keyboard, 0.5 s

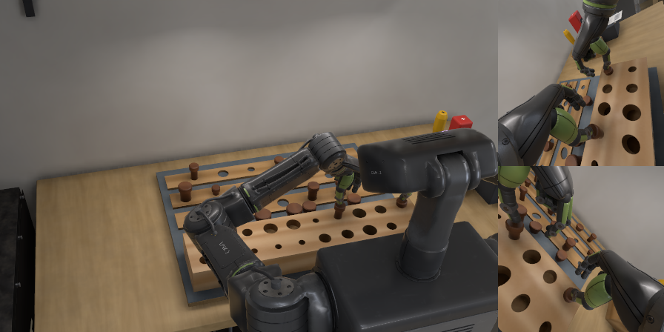R 402 922 1096, -3 100 6, -53 -6 85, 28, tips 16 26 124, 24 69 125, 6 69 125, -10 41 64, -22 40 58. L 263 898 1053, 2 100 5, -59 6 -81, 42, tips 16 -18 124, 24 -76 126, 6 -75 125, -10 -41 65, -21 -39 58. Base. Camera 1035, 2 61 79, 100 -3 0

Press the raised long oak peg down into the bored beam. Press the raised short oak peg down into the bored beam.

R> d1 f10 z4 thumb 0 -2 1 ring 0 -1 1 little 1 0 1 L> f11 x1 ring 0 1 1
